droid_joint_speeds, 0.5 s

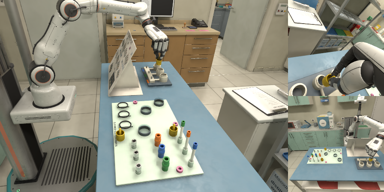R joints -22 26 73 -65 86 56, 728 124 143, 3 -5 -100, 65 -76 6, 0, tips 22 55 177, 23 79 178, 9 64 89, -14 61 79, -31 59 73. Torso joints 405. Base. Camera 439 -991 541, 15 84 -52, 99 -16 4

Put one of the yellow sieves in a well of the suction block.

[-0.18, 0.23, -0.35, -0.10, 0.26, -0.04, 1.00, 0.000, 0.000, 0.000, 0.000, 0.000, 0.000, 0.000, 0.000, 0.000, 0.000, 0.000, 0.000, 0.000, 0.000, 0.000, 0.000, 0.000, 0.000, 0.000]
